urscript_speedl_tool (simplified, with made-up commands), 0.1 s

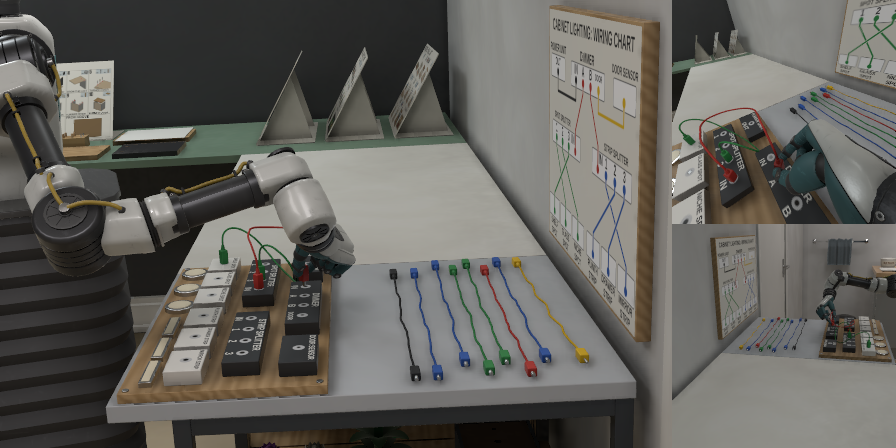R -74 460 1487, -44 74 51, 76 0 65, 2, tips 15 34 125, 16 58 126, 7 45 65, -10 42 58, -22 41 53. Base. Camera 1363, -1 25 97, 100 6 0

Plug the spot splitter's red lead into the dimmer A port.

speedl(in_tool([0.000, 0.000, 0.000, 0.00, 0.00, 0.00]), a=5)
rq_move(255)
set_thumb([0.000, 0.000, 0.000])
set_index([0.000, 0.000, 0.000])
set_middle([0.000, 0.000, 0.000])
set_ring([0.000, 0.000, 0.000])
set_little([0.000, 0.000, 0.000])
set_base([0.000, 0.000, 0.00])
